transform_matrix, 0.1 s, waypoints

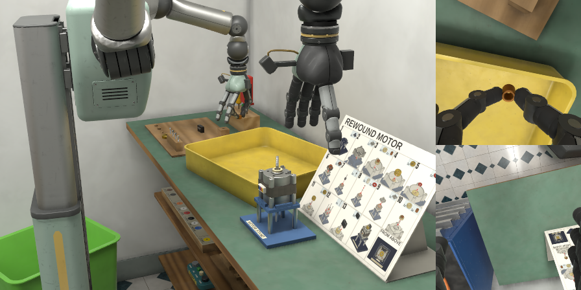R 362 -559 1229, 0 0 -100, 0 100 0, 126, tips 0 -75 145, 23 74 147, 0 74 147, -23 74 147. L 498 526 951, 1 0 -100, 87 49 1, 10, tips 0 15 145, 23 -83 143, 0 -13 146, -23 -83 143. Base. Camera 13 -1437 1528, 19 93 -32, 98 -21 -3
right matrix: -1.000 0.000 -0.002 0.362 0.000 1.000 0.000 -0.559 0.002 0.000 -1.000 1.229; gripper: 0.126; thumb: 0.000 -0.075 0.145; index: 0.023 0.074 0.147; middle: 0.000 0.074 0.147; ring: -0.023 0.074 0.147
left matrix: -0.486 0.874 0.013 0.498 0.874 0.486 -0.002 0.526 -0.008 0.010 -1.000 0.951; gripper: 0.010; thumb: 0.000 0.015 0.145; index: 0.023 -0.083 0.143; middle: 0.000 -0.013 0.146; ring: -0.023 -0.083 0.143
base: 0.000 0.000 0.000

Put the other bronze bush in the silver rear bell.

right matrix: -1.000 0.000 -0.001 0.362 0.000 1.000 0.001 -0.559 0.001 0.001 -1.000 1.228
left matrix: -0.485 0.874 0.007 0.491 0.874 0.486 -0.005 0.444 -0.008 0.004 -1.000 0.985; gripper: 0.000; thumb: 0.000 0.009 0.143; index: 0.023 -0.082 0.143; middle: 0.000 -0.004 0.143; ring: -0.023 -0.082 0.143
